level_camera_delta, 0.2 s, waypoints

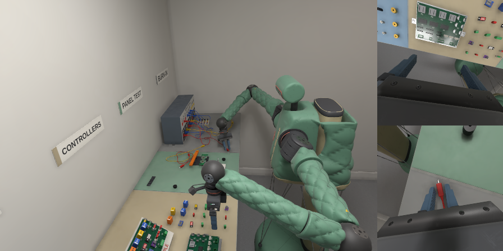R 215 969 1683, 13 90 -41, -95 0 -30, 24. L 39 732 746, 0 100 0, 20 0 98, 110. Base. Camera 987, -4 40 91, 100 10 0

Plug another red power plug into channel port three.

R500500500500500500476 L500500500500500500500 B500500500
